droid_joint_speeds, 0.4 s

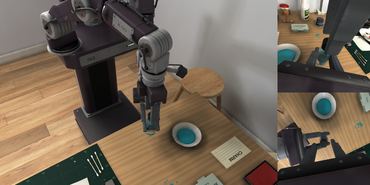R joints -13 52 52 0 76 121, 547 -72 151, 0 0 -100, 95 -30 0, 47. L joints -28 50 116 1 -46 0, 556 -76 79, 76 -40 -50, -47 -88 0, 32. Torso joints 573. Camera 935 -369 727, -60 38 -71, 54 84 0

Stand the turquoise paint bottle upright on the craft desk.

[0.13, -0.34, 0.16, 0.00, 0.18, -0.13, 0.57, -0.02, 0.08, -0.21, -0.01, 0.14, 0.01, 0.79, 0.000]
